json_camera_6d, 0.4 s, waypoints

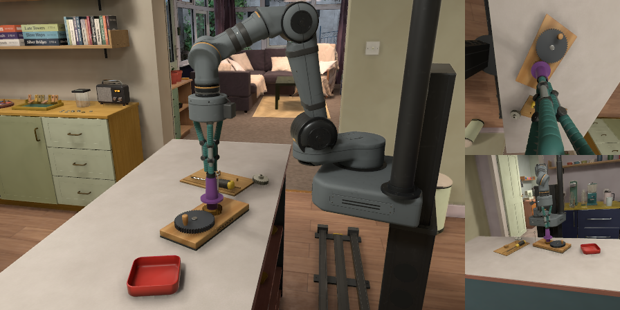R -59 35 1010, 2 95 32, -79 21 -58, 7. Base. Camera 520, -2 -94 -33
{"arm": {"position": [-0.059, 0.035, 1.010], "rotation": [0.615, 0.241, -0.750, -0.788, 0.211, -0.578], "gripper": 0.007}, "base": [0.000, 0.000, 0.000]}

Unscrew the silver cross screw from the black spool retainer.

{"arm": {"position": [-0.060, 0.034, 1.010], "rotation": [0.869, 0.146, -0.472, -0.494, 0.286, -0.821], "gripper": 0.022}, "base": [0.000, 0.000, 0.000]}
